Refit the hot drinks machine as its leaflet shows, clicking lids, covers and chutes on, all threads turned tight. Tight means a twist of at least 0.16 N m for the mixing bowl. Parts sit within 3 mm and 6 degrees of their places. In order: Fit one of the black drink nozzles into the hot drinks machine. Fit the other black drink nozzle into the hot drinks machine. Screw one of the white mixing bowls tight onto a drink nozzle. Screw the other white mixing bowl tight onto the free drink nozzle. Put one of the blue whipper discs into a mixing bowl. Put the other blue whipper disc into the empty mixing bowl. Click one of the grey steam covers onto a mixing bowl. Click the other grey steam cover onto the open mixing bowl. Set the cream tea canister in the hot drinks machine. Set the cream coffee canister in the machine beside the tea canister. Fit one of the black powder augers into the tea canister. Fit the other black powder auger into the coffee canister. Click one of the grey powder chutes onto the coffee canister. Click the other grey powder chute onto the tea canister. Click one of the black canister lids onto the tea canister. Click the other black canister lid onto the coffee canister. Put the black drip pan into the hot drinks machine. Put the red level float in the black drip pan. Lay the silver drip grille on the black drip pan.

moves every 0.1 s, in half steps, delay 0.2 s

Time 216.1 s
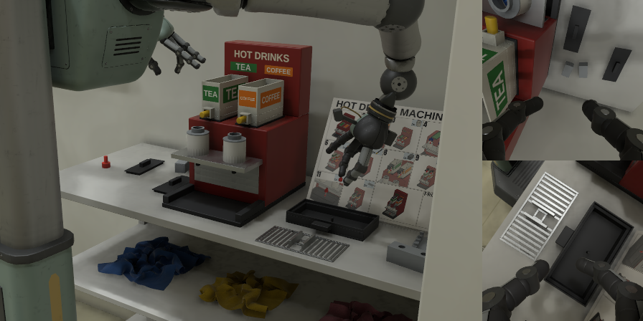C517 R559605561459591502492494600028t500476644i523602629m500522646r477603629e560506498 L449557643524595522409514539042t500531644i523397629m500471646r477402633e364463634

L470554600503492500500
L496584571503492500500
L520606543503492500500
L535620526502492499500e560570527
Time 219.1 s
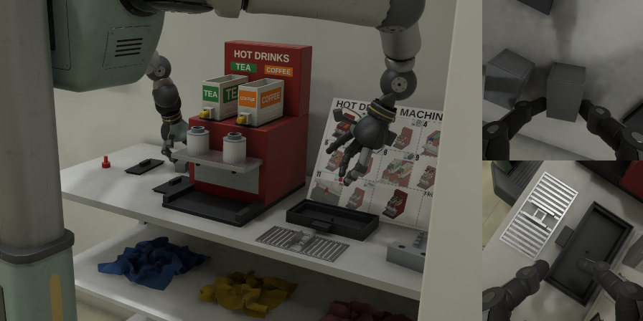C517 R559605561459591502492494600028t500476644i523602629m500522646r477603629e560506498 L457635682519594527403513523030t500525645i523397629m500477647r477402633e390517639

Lt500468482m500550465r500502502
Lt500466481i500506505r500507505
Lt500464480i500506505m500550465
Lt500465481i500506505r500506505
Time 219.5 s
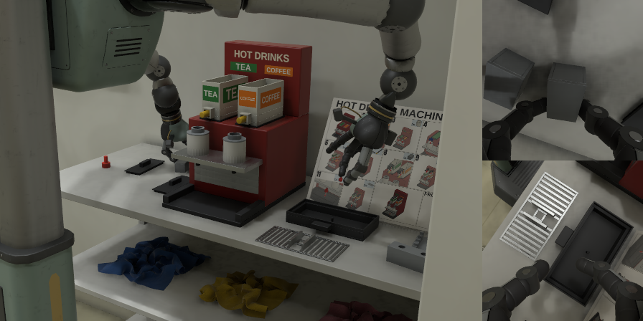C517 R559605561459591502492494600028t500476644i523602629m500522646r477603629e560506498 L457635682519594527403513523026t500523644i523402633m500480646r477402633e390517639

Li500507505r500507504
Li500507504r500507504
L497498500i500505504r500506504
L496498501i500506503r500507504
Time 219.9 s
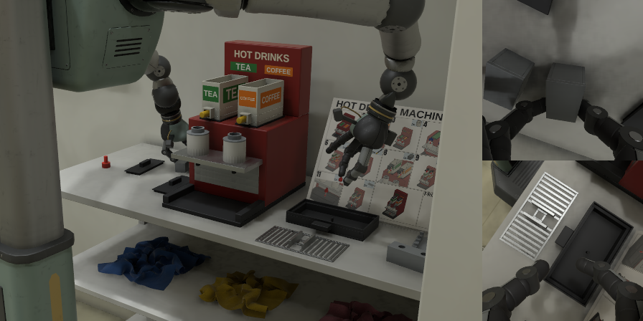C517 R559605561459591502492494600028t500476644i523602629m500522646r477603629e560506498 L457635681519594527403513523025t500522644i523410639m500479646r477412640e390517639

Li500506504r500507504
Li500504502r500504502
Li500504502r500503501
Li500502501
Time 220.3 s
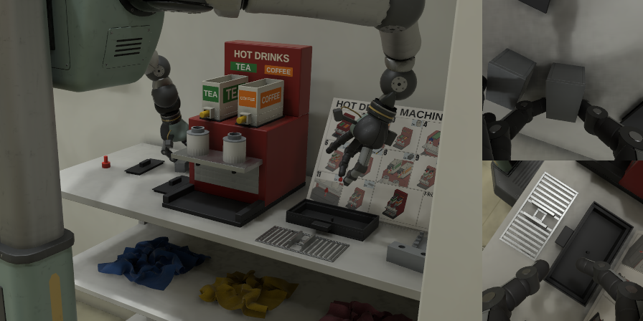C517 R559605561459591502492494600028t500476644i523602629m500522646r477603629e560506498 L457635682519594527403513523025t500522644i523416643m500479646r477419644e390517639

hold
Li500502501r500502501
L498482497
L495452496
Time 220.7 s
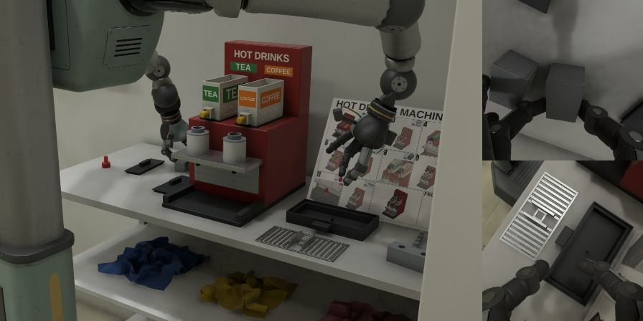C517 R559605561459591502492494600028t500476644i523602629m500522646r477603629e560506498 L456635682519594527403513523025t500522644i523418644m500479646r477420644e390517639

L489422496500502500500
L482402489500504500500
L474388485500504500500e444430509
L467378483500506500500e444424505
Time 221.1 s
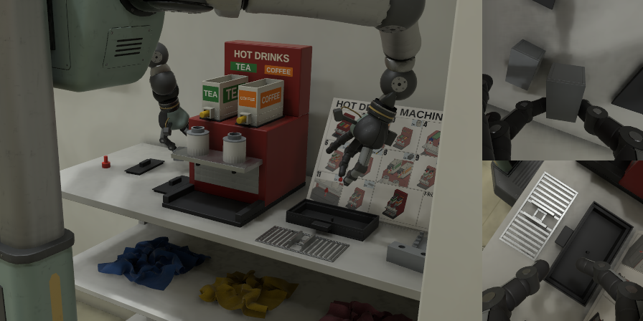C517 R559605561459591502492494600028t500476644i523602629m500522646r477603629e560506498 L454620681519594527404513524025t500522644i523419644m500479646r477422645e382508641

L466374481498508501500
L466374481498508501500
L466378481498506501500
L468372481500506500500e449442486
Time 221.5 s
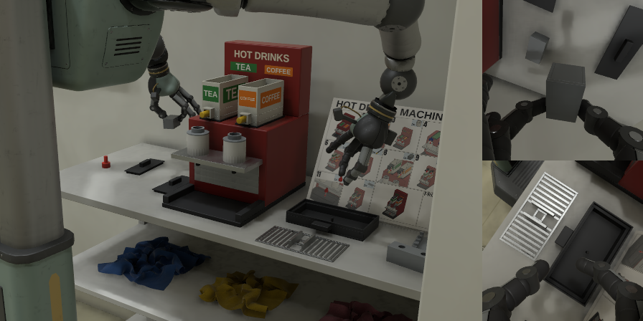C517 R559605561459591502492494600028t500476644i523602629m500522646r477603629e560506498 L448596677521594526405513528025t500522644i523419644m500479646r477422645e371495641

L471376474500506500500e455444484
L475380464498508501500e462452483
L491396439498508501500e479458486
L517428410498508501500
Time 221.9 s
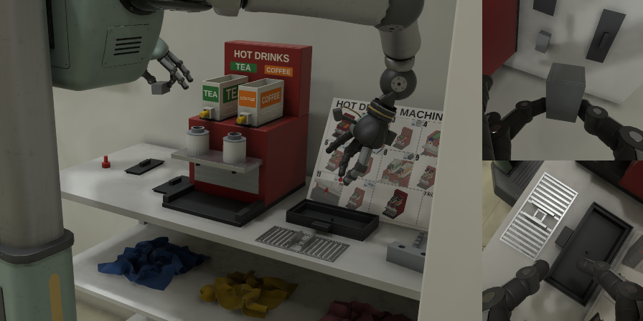C517 R559605561459591502492494600028t500476644i523602629m500522646r477603629e560506499 L441567671523594525407513534025t500522644i523419644m500479646r477422645e355481637

L535462391498508501500
L548486381498508501500
L552498380498506501500e570476510
L552502380498506501500e583472507
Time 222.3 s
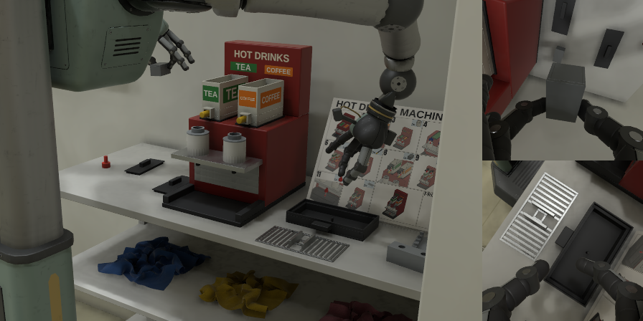C517 R559605561459591502492494600028t500476644i523602629m500522646r477603629e560506499 L448556650524594523409513539025t500522644i523419644m500479646r477422645e359475636

L552502380500508500500e595474503
L551502379499508498500e600474497
L554504382499506498500e612458483
L561506389499506498500e624460472
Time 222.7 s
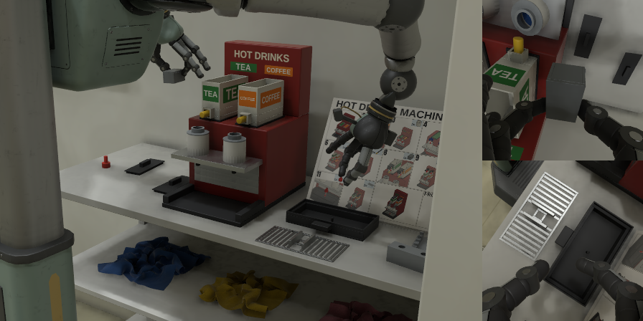C517 R559605561459591502492494600028t500476644i523602629m500522646r477603629e560506499 L460557624525594522411513544025t500522644i523419644m500479646r477422645e379469637

L577512407498508501500e626484470
L597522432498508501500e623508470
L609530458499508498500e610524470
L615534483500508497500e596532470
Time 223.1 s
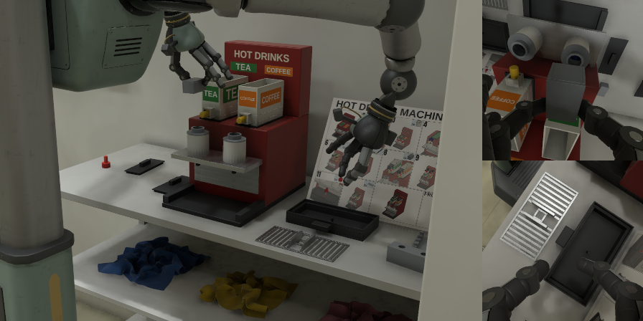C517 R559605561459591503492494599028t500476644i523602629m500522646r477603629e560506498 L478560603525594521413513548025t500522644i523419644m500479646r477422645e407464630

L597534502500506497500
L565532513499504498500e542546493
L532522516
L508510511
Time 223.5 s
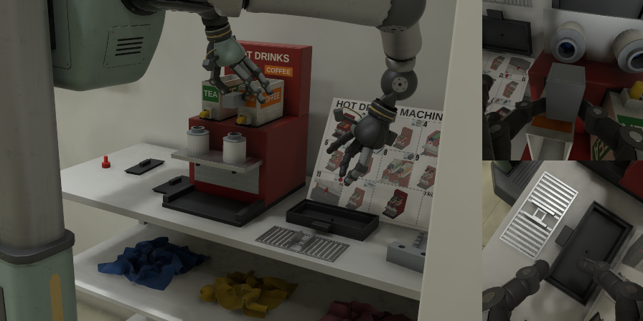C517 R560605561459591502492494599028t500476644i523602629m500522646r477603629e560506499 L500568602527594519416513552025t500522644i523419644m500479646r477422645e423471626

L498500504
hold
hold
L492504503494498492500
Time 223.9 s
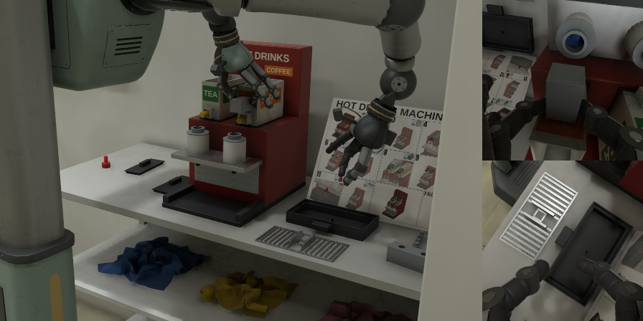C517 R559605561459591502492494599028t500476644i523602629m500522646r477603629e560506498 L501570604527594519416514552025t500522644i523419644m500479646r477422645e424473626

L486510508489498486500
L486512511489498486500
L489510506490500487500
L496506498
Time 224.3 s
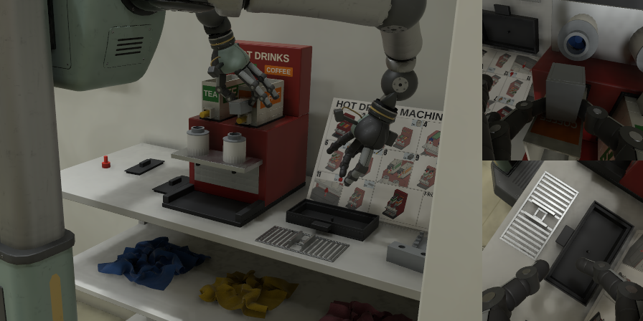C517 R559605561459591502492494600028t500476644i523602629m500522646r477603629e560506498 L500572605534593514417523550025t500522644i523419644m500479646r477422645e417477631

L502500496
L505498496
L504500495504500505500
L504500495508500511500
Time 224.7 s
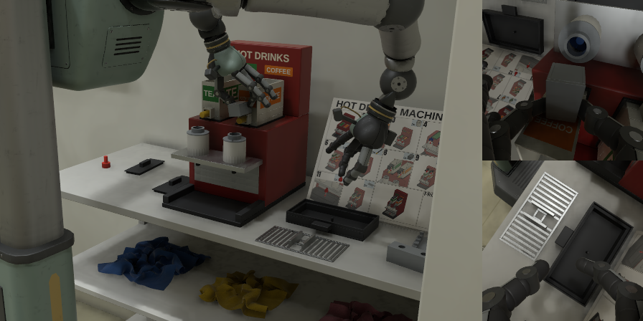C517 R559605561459591502492494599028t500476644i523602629m500522646r477603629e560506498 L500573604537592512418527550025t500522644i523419644m500479646r477422645e415479632

L504500495513500518500
L504502495512500519500
L502504496508500514500
hold
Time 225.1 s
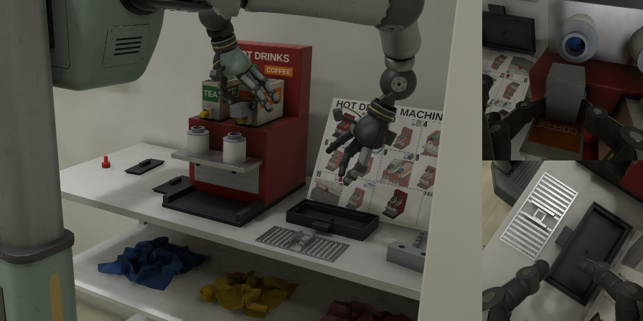C517 R559605561459591502492494600028t500476644i523602629m500522646r477603629e560506498 L501573604528594518416515552025t500522644i523419644m500480646r477422645e422477628

L497500500
hold
hold
hold
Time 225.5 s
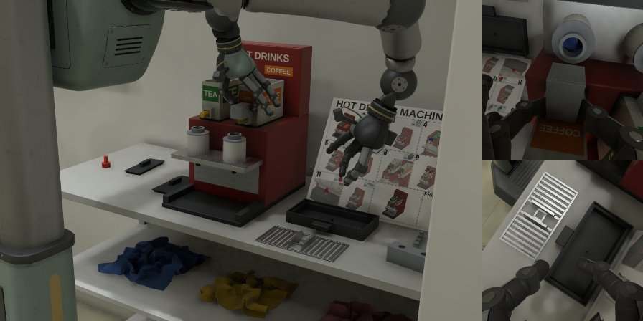C517 R559605561459591502492494600028t500476644i523602629m500522646r477603629e560506498 L501574604523595520415510552025t500522644i523419644m500479646r477422645e427476625

hold
L497514500
L498530504
L499532506
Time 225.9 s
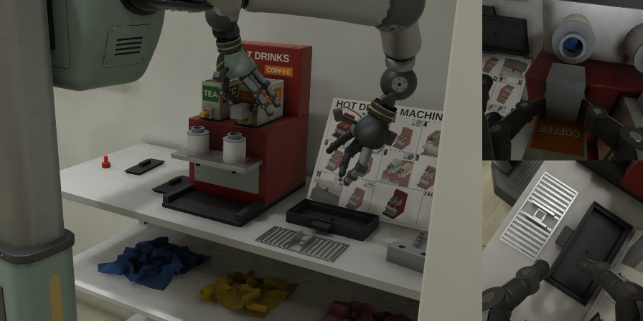C517 R559605561459591502492494599028t500476644i523602629m500522646r477603629e560506498 L502574604523595520415510552025t500522644i523419644m500480646r477422645e427476625

L498526504
L499522506i500501500m500550467e508512497
L500530507
L500530507
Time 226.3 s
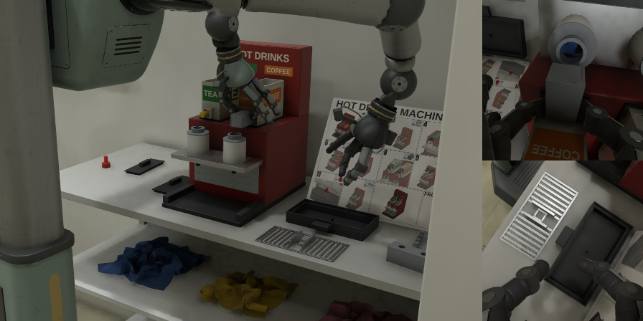C517 R559605560459591503492494599028t500476644i523602629m500522646r477603629e560506498 L502579604524595520415510552025t500522644i523419644m500479645r477422645e428480625

Li500502501m500551466
hold
hold
L498506501500500500500
